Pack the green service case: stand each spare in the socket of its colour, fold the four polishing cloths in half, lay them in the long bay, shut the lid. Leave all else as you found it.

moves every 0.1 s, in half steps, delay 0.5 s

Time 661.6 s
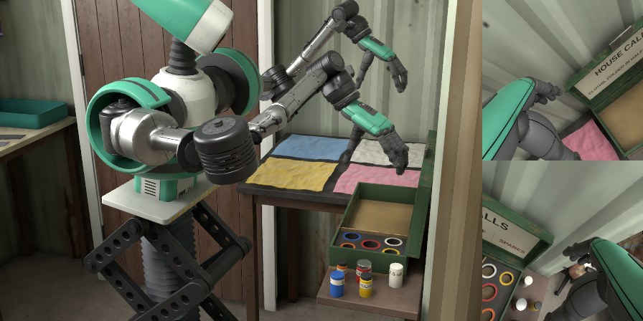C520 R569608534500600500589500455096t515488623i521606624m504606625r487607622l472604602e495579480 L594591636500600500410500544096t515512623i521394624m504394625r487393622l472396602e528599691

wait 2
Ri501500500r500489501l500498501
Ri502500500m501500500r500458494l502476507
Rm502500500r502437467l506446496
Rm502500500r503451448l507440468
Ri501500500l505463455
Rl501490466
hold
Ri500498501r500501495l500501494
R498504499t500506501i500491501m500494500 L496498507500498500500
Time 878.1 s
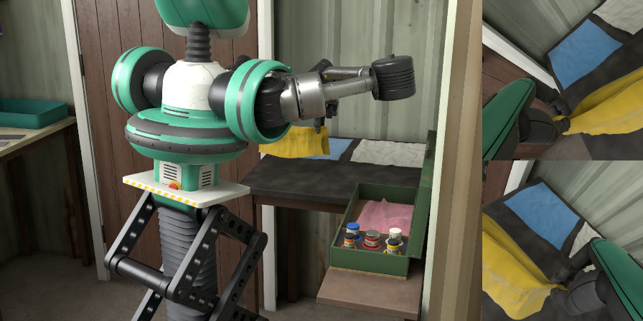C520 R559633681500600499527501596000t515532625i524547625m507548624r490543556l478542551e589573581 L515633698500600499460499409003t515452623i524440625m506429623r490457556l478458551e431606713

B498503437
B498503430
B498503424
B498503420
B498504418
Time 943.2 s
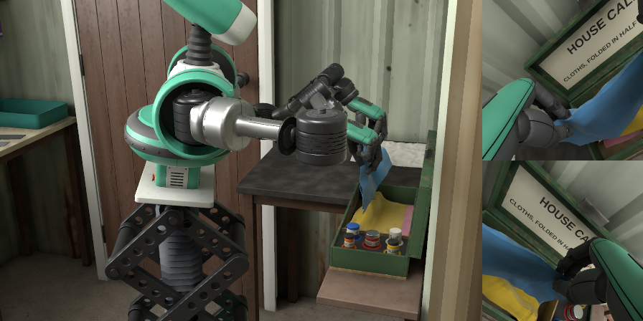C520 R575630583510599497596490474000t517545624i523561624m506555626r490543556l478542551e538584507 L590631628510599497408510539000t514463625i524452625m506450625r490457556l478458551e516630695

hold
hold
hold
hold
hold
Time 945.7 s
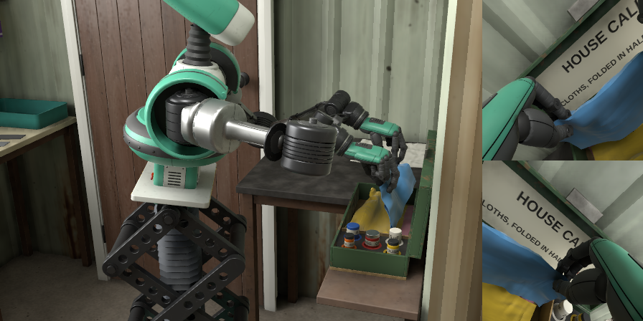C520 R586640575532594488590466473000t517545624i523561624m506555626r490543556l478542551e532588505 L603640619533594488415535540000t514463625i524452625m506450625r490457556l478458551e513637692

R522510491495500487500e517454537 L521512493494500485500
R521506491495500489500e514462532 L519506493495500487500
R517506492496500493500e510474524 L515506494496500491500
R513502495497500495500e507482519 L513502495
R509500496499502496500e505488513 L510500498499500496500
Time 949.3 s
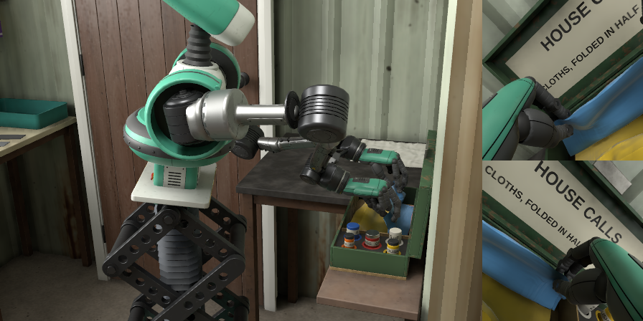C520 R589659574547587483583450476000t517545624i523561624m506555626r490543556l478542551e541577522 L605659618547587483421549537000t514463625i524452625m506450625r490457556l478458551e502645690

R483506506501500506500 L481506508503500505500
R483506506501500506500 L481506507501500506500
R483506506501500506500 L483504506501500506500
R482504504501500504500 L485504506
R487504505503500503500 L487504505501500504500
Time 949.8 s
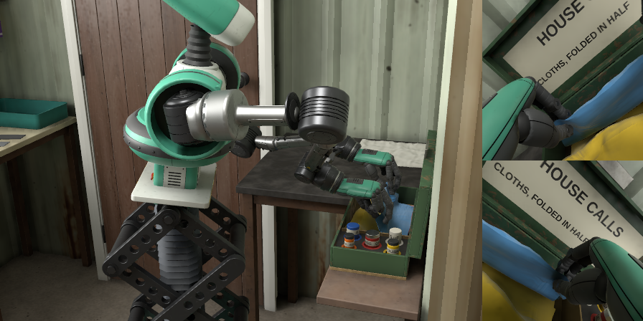C520 R585661575543589485586455475000t517545624i523561624m506555626r490543556l478542551e541578522 L601661619542589485419545538000t514463625i524452625m506450625r490457556l478458551e500644693

R489504505503500503500 L489504505501500504500
R492502502 L493502504
R494500501500500502500
R498500500 L498500500
hold
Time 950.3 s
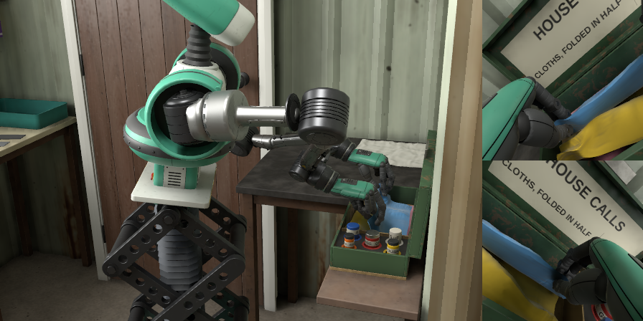C520 R580662577539591486587459474000t517545624i523561624m506555626r490543556l478542551e541578522 L596662621538591486417541539000t514463625i524452625m506450625r490457556l478458551e498644695

hold
hold
Rt500511495i500498499m500492495r500500501l500500501 Lt503481494i498505498m500505497r500500501
Rt499500498i500501500m500499497r500499504l500500503 Lt502492497i499497500m501497499r500501504l501502502
Rt498488500i501503501m500507499r500498508l500499505 Lt501504499i500492500m501488500r500502508l501502505
Rt498484501i501504501m500509500r500499505l501498504 Lt501509499i501484501m500486500r500501506l501502507
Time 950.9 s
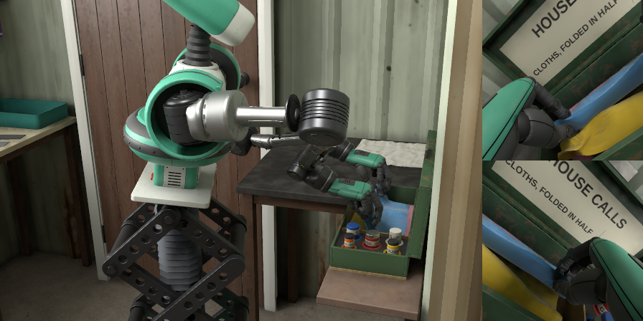C520 R579663577537592487588461474000t517545624i523561624m506555626r490543556l478542551e541579522 L595663622537592487417539539000t514463625i524452625m506450625r490457556l478458551e497643696

Rt498485502m500509501l500499503 Lt501511500i500484500m500488501r500500503l500501506
Rt500493501m500504501r500500502 Lt500506500i500489500m500495500r500500502
Rt500498500m500501500l500500502 Li499497500m500499500r500500502
Rr500500502
Rr500500502 Li500501500r500501501
Rl500500501 Lr500501501
Rr500499501
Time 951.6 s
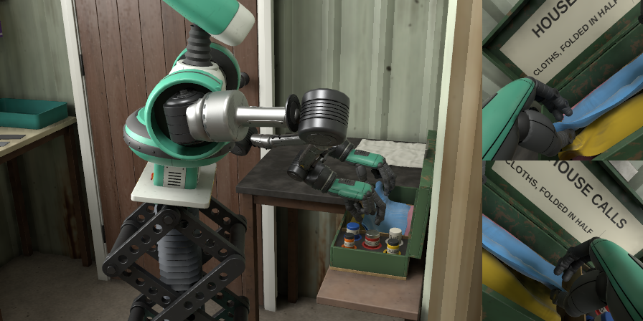C520 R579663577537592487588461474020t515529625i524565625m506565625r490541562l478540556e541579522 L595663622537592487417539539021t515471624i524436626m506435625r490459563l479461559e497643696

hold
Rl501499501
hold
R498498500 L498498500
R494494501 L494494501500500502500
R492488502500502502500 L490488502
R489484505501502504500 L488484503503502503500
R487480505501500504500 L487482505
R487476505501500506500 L489476505503500505500e511484514
R490472502502500508500 L489472505502500508500e515484511
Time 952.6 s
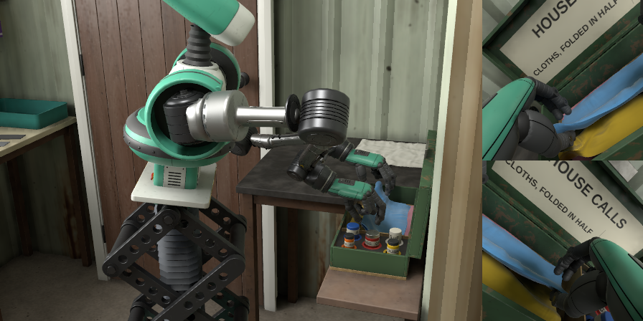C520 R579663577537592487588461474021t515529624i524565625m506565625r490540566l479539559e541579522 L595663622537592487416539539022t515472624i524435626m506435625r490460566l479461559e497643696

R493470504502500508500 L493470504502500508500
R493470504502500508500 L493470504504500507500
R495468503504500507500 L495468503504500507500
R495470503504500507500 L495466503502500508500
R495468503504500507500 L495468503502500510500
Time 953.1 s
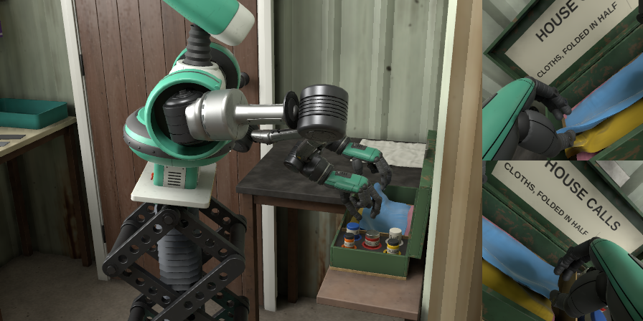C520 R576658579533593488589464473021t515529624i524565625m506565625r490540566l479539559e540576521 L592658623533594488415535540022t515472624i524435626m506435625r490460566l479461559e498641698

R495468505502500510500 L495468505504500509500
R495468505502500510500 L495468505504500509500
R495470505505500511500 L495470505504500509500
R496468507505500511500 L495470505505502511500
R496468507502500510500 L496468507505500511500
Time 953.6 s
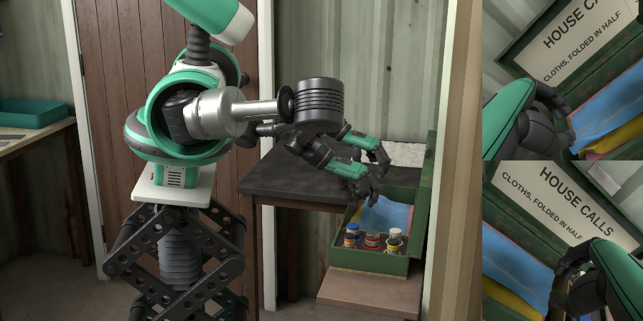C520 R574651579528596490591470472021t515529624i524565625m506565625r490540566l479539559e538571517 L590651624528596490413529541022t515472624i524435626m506435625r490460566l479461559e502639699

R496470507502500510500 L496468507503500512500
R496472507504500509500 L496470507502500510500
R497476505504500509500 L497476505504500507500
R497480503 L497482503503500505500
R499486502501500504500 L497486503501500506500
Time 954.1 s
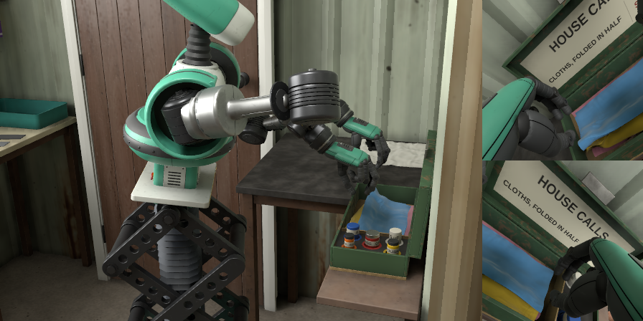C520 R572643581519598493594480471021t515529624i524565625m506565625r490540566l479539559e535567513 L588643625519598494411520542022t515472624i524435626m506435625r490460566l479461559e509636699

R499492502501500504500 L499490502
hold
hold
hold
B500500502
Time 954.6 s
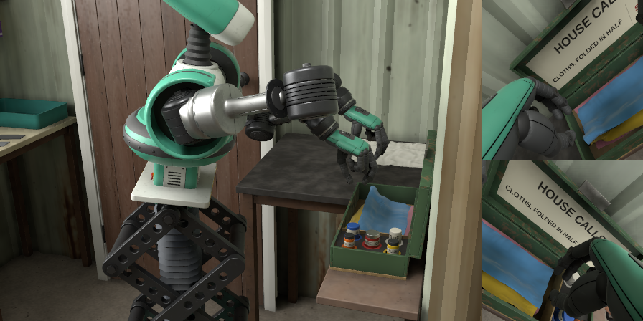C520 R571636583511599496595488471021t515529624i524565625m506565625r490540566l479539559e533564512 L587636627511599497410511542022t515472624i524435626m506435625r490460566l479461559e514632697

B501499509
B502498520
B502497532
B503496542
B504495551
B505495559
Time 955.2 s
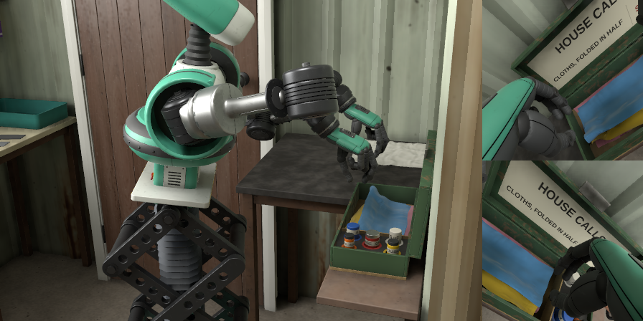C520 R571635583510599496595490471021t515529624i524565625m506565625r490540566l479539559e533564511 L587635627510599496410510542022t515472624i524435626m506435625r490460566l479461559e515632697

B505495567
B506494573
B506493578
B506493581
B506493583
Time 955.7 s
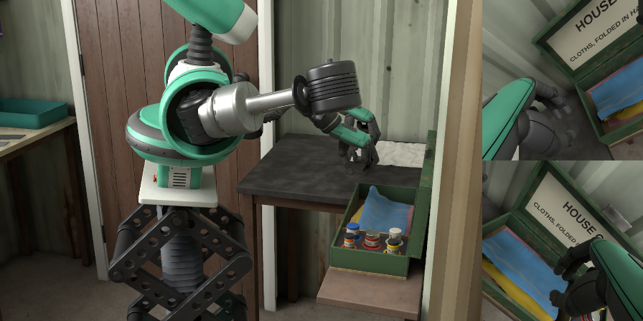C520 R574635595510599497598489482021t515529624i524565625m506565625r490540566l479539559e545564519 L584635640510599498405510531022t515472624i524435626m506435625r490460566l479461559e505632701

B507492583
B507492582
B507493579
B506494575
B505494569
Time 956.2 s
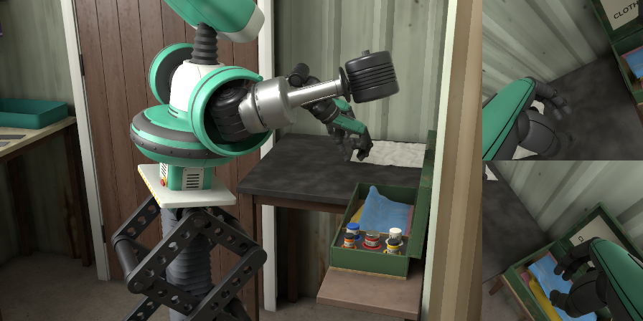C520 R575636622510599500599490509021t515529624i524565625m506565625r490540566l479539559e567564541 L574635668510599500401510505022t515472624i524435626m506435625r490460566l479461559e480632706

B504495562
B504495554
B504496545
B503497535
B502498524
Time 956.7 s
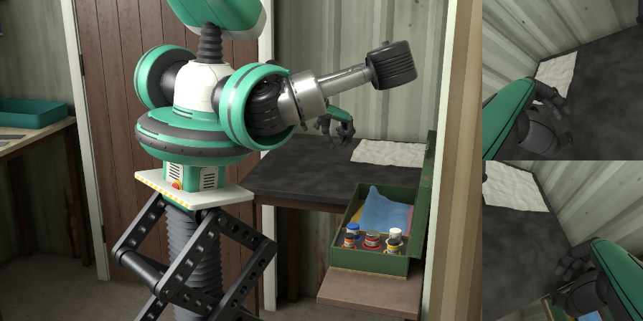C520 R568636653510599503591490539021t515529624i524565625m506565625r490540566l479539559e585564571 L552635696510599504404510473022t515472624i524435626m506435625r490460566l479461559e454632703

B501499513
hold
hold
hold
hold
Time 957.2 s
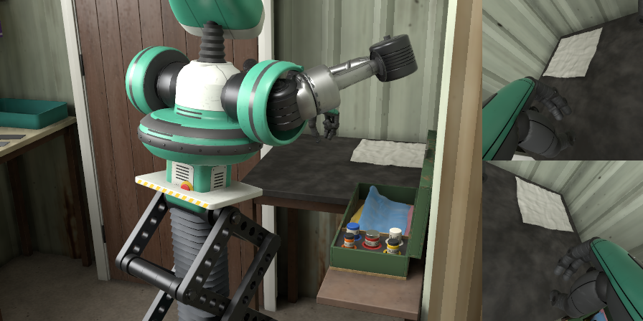C520 R560636668509599505583490554021t515529624i524565625m506565625r490540566l479539559e591564592 L537635708509599505410510458022t515472624i524435626m506435625r490460566l479461559e437632698

R509502504t500497500i500503500m500503500 L507502503t500503500i500497500m500497500
R518504508499498502500t500491500i500509500m500509500 L513504503499498502500t500508500i500491500m500492500
R527508512t500486500i500514500m500514500 L522508505499496502500t500513500i500486500m500487500
R536510514499498502500t500483500i500516500m500516500 L529512508499496502500t500516500i500484500m500484500
R545512518499498502500t500482500i500517500m500517500 L535514510497496503500t500518500i500483500m500483500
R550514521497496505500t500482500i500517500m500517500 L538514512497494505500t500518500i500483500m500483500
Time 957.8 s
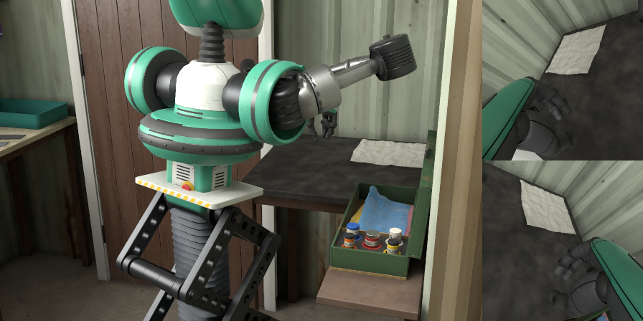C520 R559636669509599505583490555021t515529624i524565625m506565625r490540566l479539559e591564594 L535635709509599505411510456022t515472624i524435626m506435625r490460566l479461559e435632697

R550514521t501485500i500517500m500517499 L538516512497494505500t500518500i500483500m500483500
R550514521499496502500t500484499i499513500m500516500 L537516510499494502500t501516499i500488500m500483500
R550514521499496502500 L538514512499494502500i500492499m500489500
R550514521497496505500i500504499 L538514512497494505500i500496499
R550514521 L538516512497494505500
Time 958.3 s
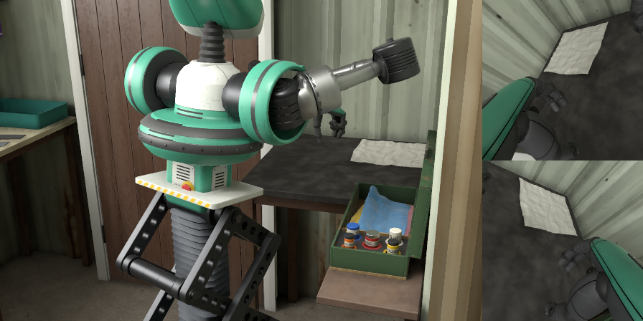C520 R567638672507600504582492557060t515509625i524585625m506585626r490540566l479539559e593565591 L541638711506600504412507454059t515490625i524416626m506416625r490460566l479461559e442632697

R550514521499496504500 L539516509499496502500
R548514522499496504500 L540516511499496502500
R548512522497496503500 L538514512497494505500
R548512522497498503500 L538514512497494505500
R550512521499498504500 L537516510499494502500
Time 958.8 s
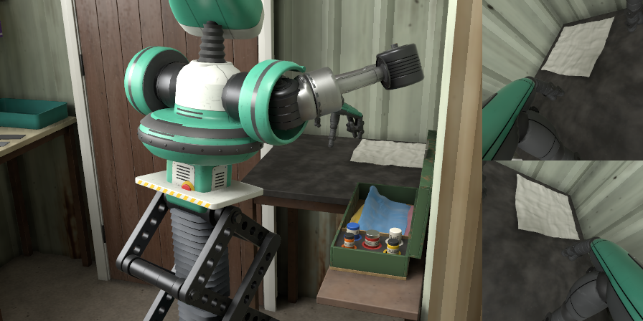C520 R580642678503600501580497560096t515488623i523604625m506606626r490540566l479539559e594569588 L551642714502600501414502449096t516511623i524396625m506394626r490460566l479461559e452631697

R550514521499496504500 L537516510499494502500
R550514521499496502500 L537518508499494502500
R548516522499496502500e496506517 L535518502499494502500
R550518519499496502500 L534522498500494500500
R549520515500496500500 L536520496
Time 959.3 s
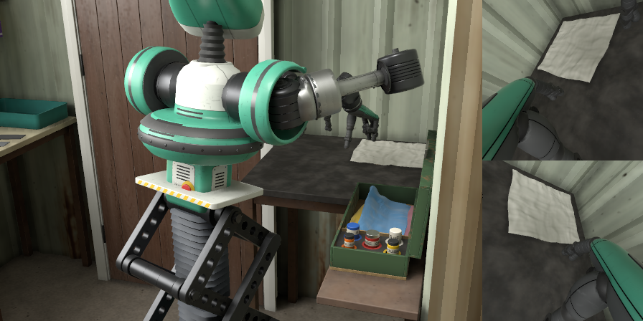C520 R592645683500600499578501562096t515488623i524606624m506606626r490540566l479539559e595572589 L560646716498600499416498445096t516512623i524396625m506394626r490460566l479461559e463629695

R548522513502496500500 L536522494500496500500
R546522514502496500500 L535522492500494500500
R546524514500496500500 L533522492501494498500
R547524516500496500500 L534522494501494498500
R548524513500496500500 L534524494500494500500
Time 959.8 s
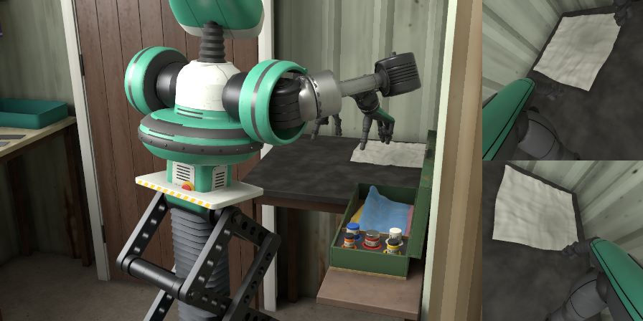C520 R605649688496600497576505565096t515488623i524606624m506606626r490540566l479539559e594574592 L569651718495600497419494441096t516512623i524396625m506394625r490460566l479461559e472626693

R548524513501494498500 L536522494500494500500
R548524513501494498500 L536522494
R546524514 L533522492500496500500e528478489
R546524514500496500500 L532524495500494500500e527472494
R542528515 L529528499e523472495
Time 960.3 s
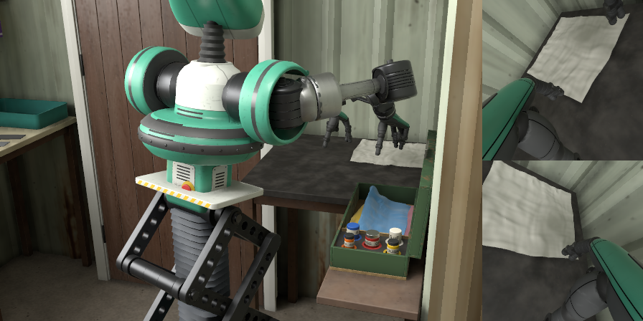C520 R618656692496600496573506568096t515488623i524606624m506606626r490540566l479539559e593580597 L579658716496600497422495437096t516512623i524396625m506394625r490460566l479461559e480625689

R538532514502498500500 L523532501e521478493
R525534511 L513530501e513486495
R514532507 L506526501e505494497
R505526503 L502520500e502496500
R502520500 L500514500e500498500
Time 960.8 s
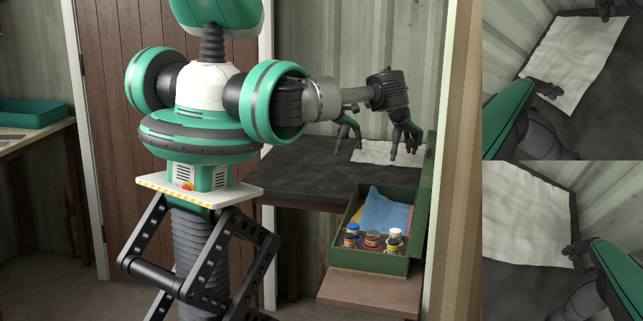C520 R631663696496600496570505571096t515488623i524606624m506606626r490540566l479539559e590587603 L588664715496600496425494434096t516512623i524396625m506394625r490460566l479461559e488619685

R500508500 Le498498500
L498502500
hold
hold
hold
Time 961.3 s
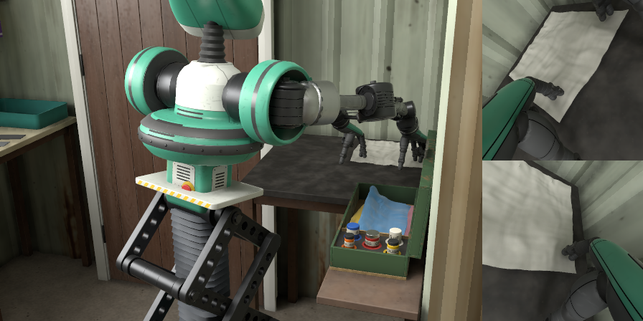C520 R637671698496600497569505572096t515488623i524606624m506606626r490540566l479539559e585595610 L592672715496600496426495433096t516512623i524396625m506394625r490460566l479461559e492616684

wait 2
R500500500 L500500500
R500502500 L500502500
R498504500
L500504498
R500502500
R500504500 L500504500
L500502500
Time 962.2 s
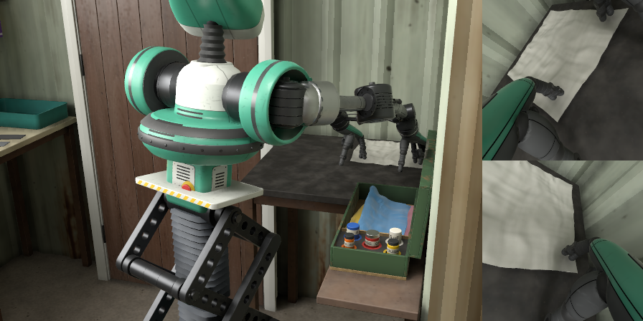C520 R637672698497600497570505572096t515488623i524606624m506606626r490540566l479539559e585596610 L592673715496600496426495433096t516512623i524396625m506394625r490460566l479461559e492616684

L500504500
Rm501501499
L500504500
L498506500
hold
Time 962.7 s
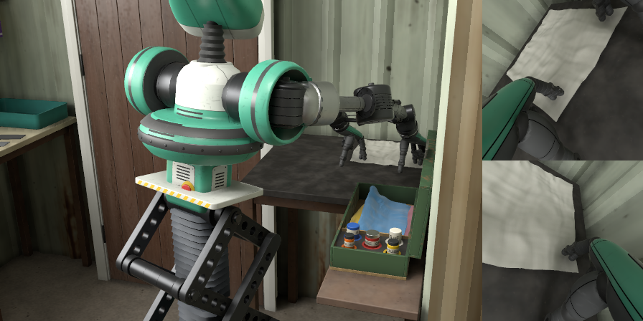C520 R637673698497600497570504572096t515488623i524606624m506606626r490540566l479539559e585597611 L592673715496600497426495433096t516512623i524396625m506394625r490460566l479461559e492616683

hold
Rm500500501
R500502500
hold
hold
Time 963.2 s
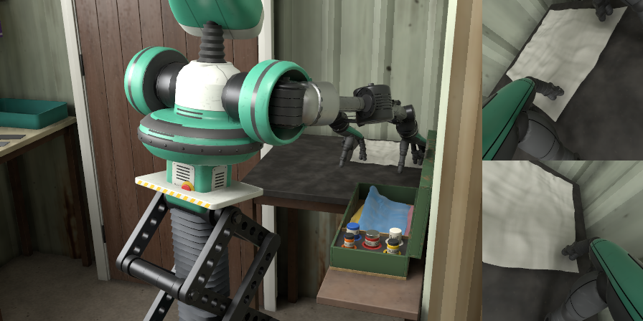C520 R637673698497600497570504572096t515488623i524606624m506607625r490540566l479539559e585597611 L592674715497600497426496433096t516512623i524396625m506394625r490460566l479461559e492616683

Rm501500500
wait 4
Rm501500501
hold
hold
R498504499
R495504495 L496504499
R490504492 L493504496
R485502487m500499500 L488504493
R482502484m500497500 L484502492m499503501
R478502478m500495500 L479502489498502500500
R476502477498502500500m500494501 L478502487i500498499m499506501
R474502477 L478504487
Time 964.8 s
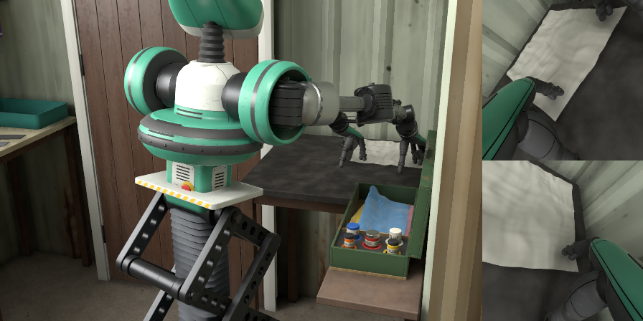C520 R637673698497600497570504572096t515488623i524606624m507608626r490540566l479539559e585596610 L592674715497600497426496433096t516512623i524396625m506393625r490460566l479461559e491617684

R476500477499502502500m500494501 L478504487m500506501
R476502477499502502500 L478502487499502502500i500497499m500507501
R477502479m499494501 L478504487
R477502479 L478504487i500496499m500507502
R476502477499502502500m499494501 L478504487i500498500
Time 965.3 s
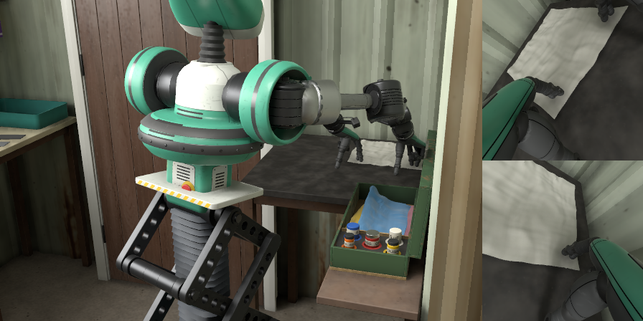C520 R632673694498600497570504571096t515488623i524606624m507609625r490540566l479539559e590592603 L588674712497600497425496434096t516512623i524396625m506390625r490460566l479461559e486620687

R476502477 L478504487499502502500
R477502479m500494502 L478504485m499508501
R477502479498502500500 L478504487
R476502477 L478504487m499508501
R476502477499502502500m500494501 L476504487499502502500
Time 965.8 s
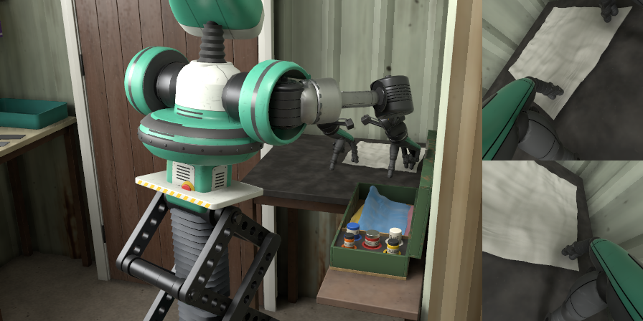C520 R626673689497600497571504571096t515488623i524606624m506608625r490540566l479539559e593589597 L583674709497600497424496435096t516512623i524394624m506392625r490460566l479461559e480624689

R477502479499502502500 L478504487m500508502
R481502482m499494501 L481504488
R484502485 L483504490
R489504488 L488504493
R492504492 L491504496m499508501
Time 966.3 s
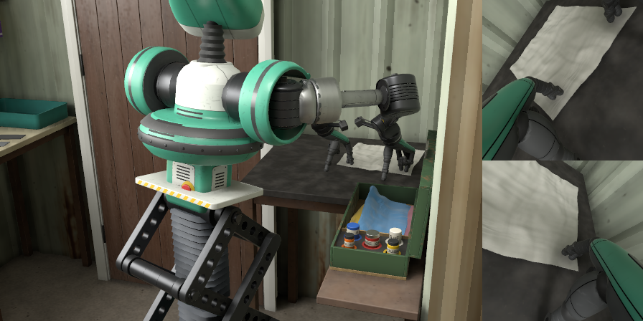C520 R621673684498600497572504569096t515488623i524606624m506607625r490540566l479539559e595587591 L579674706497600498423496436096t516512623i524395625m506393625r490460566l479461559e475627690

hold
hold
hold
Rm500496500
hold
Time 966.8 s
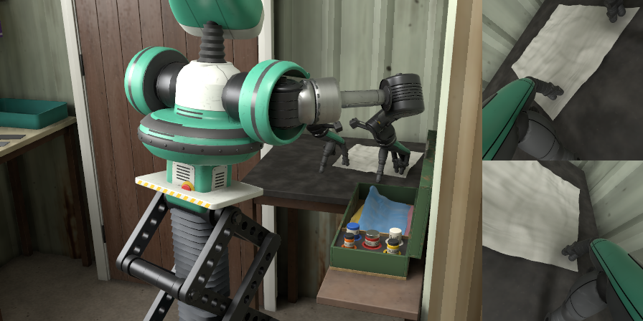C520 R616673679497600497572504569096t515488623i524606624m506606626r490540566l479539559e596586587 L574674703497600498423496437096t516512623i524395625m507394626r490460566l479461559e471629691

L498504499499500502500m499506501
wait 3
Rm499497501
R495502495498502500500 L493504497m499506500
R490504492 L489504496
R485504487 L484504493498502500500
R479502482500502502500 L479504490
R474502477499504502500 L477502489499502502500m499505501
R472502478m500495501 L474502488499502502500m499505501
R470502478498504500500 L474502488499502502500m499504501
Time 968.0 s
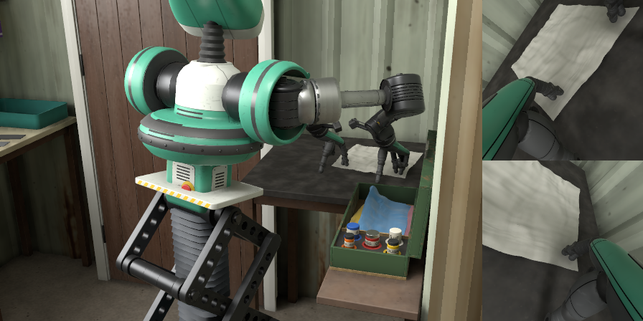C520 R615673678497600497573504569096t515488623i524606624m506606625r490540566l479539559e596586586 L574674703497600498422496437096t516512623i524395625m506394625r490460566l479461559e470629691

R470502476 L474504488
R470502476499504502500 L474504488499502502500
R472502478 L474502488
R470502478 L474502488499502502500m500505502
R470502478498502500500 L474502488498502500500
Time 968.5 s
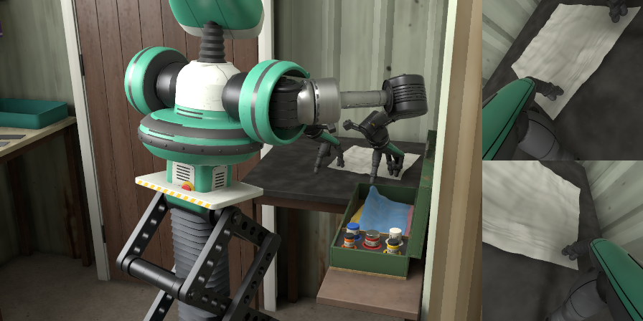C520 R609673674497600497574504567096t515488623i524606624m506607625r490540566l479539559e597585583 L569674700497600497421496439096t516512623i524395625m506395625r490460566l479461559e466631692

R470502476498504500500 L474504488498502500500
R470502478 L474504488499502502500
R475502481 L477502489499502502500
R478502485499502502500 L481502490499502502500m500507501
R485502487 L486504493m500507501
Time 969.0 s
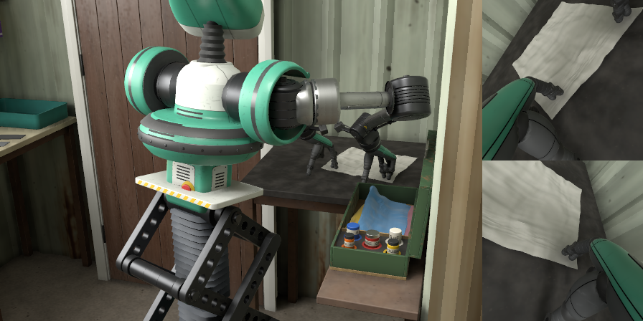C520 R602673669497600497576504565096t515488623i524606624m506606625r490540566l479539559e598585578 L563674697497600498420496440096t516512623i524395625m506393625r490460566l479461559e460633693

R490502492 L490504494
R495504495500502500500
hold
hold
Lm499507501
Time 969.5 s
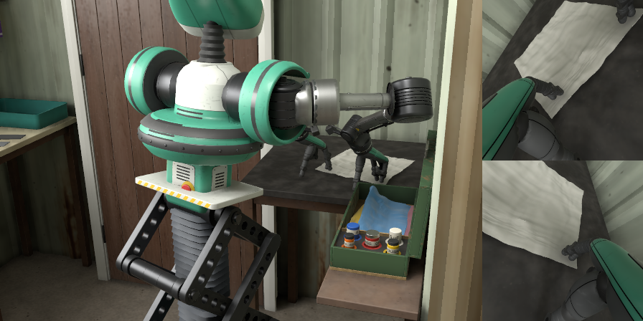C520 R595673664497600497577504564096t515488623i524606624m506606625r490540566l479539559e598586575 L557674694497600498419496442096t516512623i524395625m506393626r490460566l479461559e454634694

Lm499507500
hold
hold
Rm499496501
L498502499
hold
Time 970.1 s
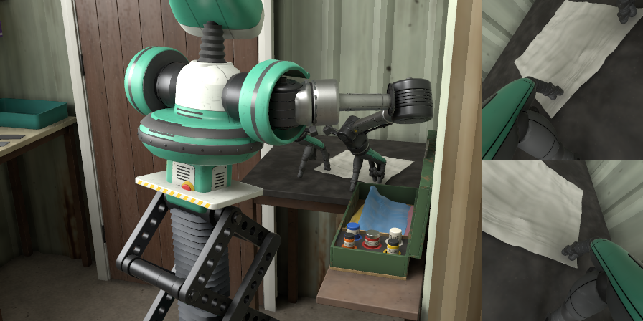C520 R593673663497600498577504563096t515488623i524606624m506606625r490540566l479539559e598586575 L557674694497600498418496442096t516512623i524395625m507393626r490460566l479461559e454634694

Lm499505501
hold
hold
Lm499505502
hold
Lm499504502
hold
hold
L498504500499500502500
Lm500504500
Rm499495500 Lm500503500
hold
hold
Rm499496501
hold
Rm499497501
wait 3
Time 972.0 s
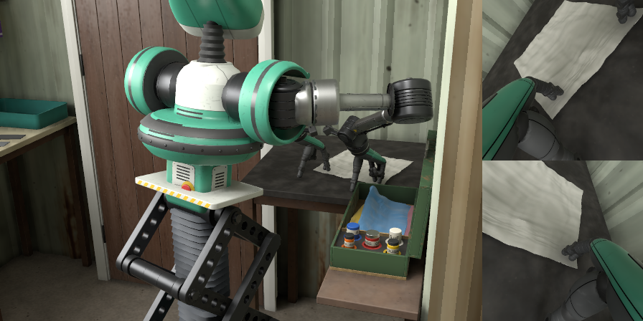C520 R593673663497600497577504563096t515488623i524606624m506605625r490540566l479539559e598586575 L556674694497600498418496442096t516512623i524395625m506394625r490460566l479461559e453634694

Lm499503501
Rt500502501i500495501m500495501 Lt499493501i500503501m500504500
R500496500t500507501i500489501m500491500 L500498500t499488501i500508501m500508500
R502490500t500511501i500486500m500487500 L500492500t500485501i500512501m500512500
R502482501t500512501i500488500m500488500 L502484501t500487500i500508499m500513500
R505478505500498500500t500512500i500495500m500488500 L505478505t500495500i500505498m500512500
R511482514500494500500t500510500i500495500m500495500 L511482512500496500500t500496500i500506499m500505500
R520490522500492500500t500505500i500496500m500495500 L517488519500492500500i500505500m500505500
R522494526499490502500t500502500i500498500m500498500 L523494521500492500500i500505500m500504500
R525496527500490502500t500507500i500496500m500495500r500501499l500500499 L524494525500492500500t500495500i500501500m500502500
R525494527500488500500t500501500i500499500m500499500r500501500l500499500 L524494525500492500500t500499500i500501500m500501500
